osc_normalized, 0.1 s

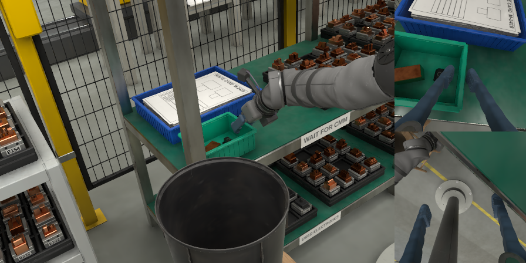R 416 0 1025, 0 0 -100, 38 -93 0, 124. L 651 111 603, 62 -34 -71, -48 -88 0, 26. Camera 215 961 1207, 48 -69 -54, -86 -50 -13

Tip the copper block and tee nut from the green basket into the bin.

[0.000, 0.000, 0.000, 0.000, 0.000, 0.000, -1.00, 0.004, -0.001, -0.003, 0.000, 0.000, 0.000, 0.58]
